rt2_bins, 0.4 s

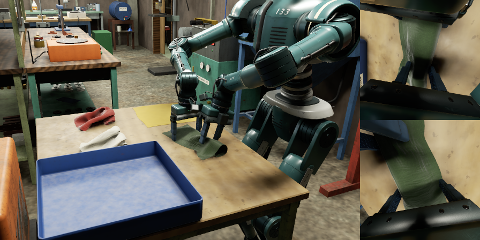R 401 -58 13, 0 -1 -100, 99 10 0, 94. L 362 46 27, 29 0 -96, -95 -8 -29, 45. Base. Camera 873 958 518, -37 -85 -37, -92 40 2

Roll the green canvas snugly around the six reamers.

0 128 128 128 128 128 128 37 129 128 126 128 142 129 159 128 128 128
